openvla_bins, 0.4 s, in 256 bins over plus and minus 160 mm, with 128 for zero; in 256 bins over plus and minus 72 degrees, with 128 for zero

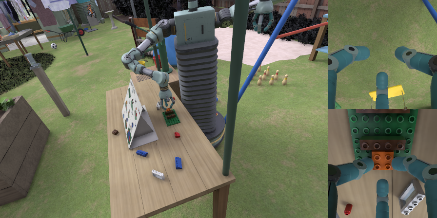R 27 -18 1267, 16 78 60, -95 -5 32, 30, tips 0 -22 146, 20 11 147, -20 12 146. L 573 -473 1021, 16 78 60, -44 -49 75, 40, tips 0 28 147, 24 -14 147, -24 -14 147. Base. Camera 802, -16 -78 -60

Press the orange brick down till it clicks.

129 130 125 128 128 128 26 128 133 128 124 125 128 132 125 128 128 128 128 128 128 128 71 128 128 128 128 128 128 128 128 128 128 128 128
